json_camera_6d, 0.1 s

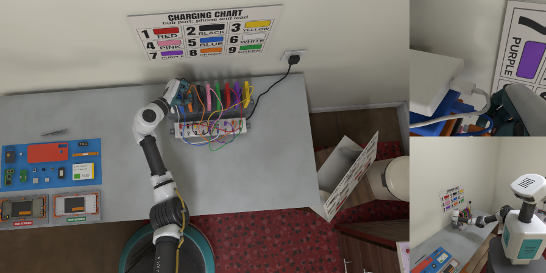R -43 -161 1120, 84 -4 55, -14 -98 13, 1, tips 16 35 106, 19 57 107, 6 45 63, -10 43 56, -22 42 51. Base. Camera 2091, -1 -17 -99
{"arm": {"position": [-0.043, -0.161, 1.120], "rotation": [-0.531, 0.183, 0.827, -0.136, -0.982, 0.130], "gripper": 0.001, "thumb": [0.016, 0.035, 0.106], "index": [0.019, 0.057, 0.107], "middle": [0.006, 0.045, 0.063], "ring": [-0.010, 0.043, 0.056], "little": [-0.022, 0.042, 0.051]}, "base": [0.000, 0.000, 0.000]}

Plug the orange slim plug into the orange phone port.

{"arm": {"position": [-0.044, -0.160, 1.125], "rotation": [-0.501, 0.163, 0.850, -0.120, -0.986, 0.118], "gripper": 0.000, "thumb": [0.018, 0.046, 0.100], "index": [0.021, 0.046, 0.100], "middle": [0.006, 0.044, 0.063], "ring": [-0.011, 0.042, 0.056], "little": [-0.021, 0.041, 0.052]}, "base": [0.000, 0.000, 0.000]}
